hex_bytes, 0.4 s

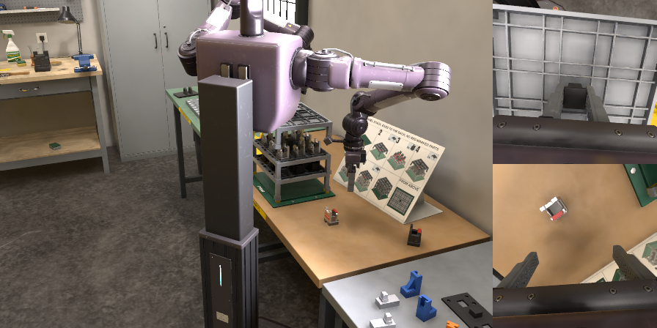R 352 754 1535, -1 100 -1, 17 1 99, 110. L 159 574 1806, -21 98 -7, -34 0 94, 30. Base. Camera 906, -1 41 91, 100 2 0

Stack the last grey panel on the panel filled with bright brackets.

80980B7FE8008008000007BC7DC9817FC8097F2D91800800800
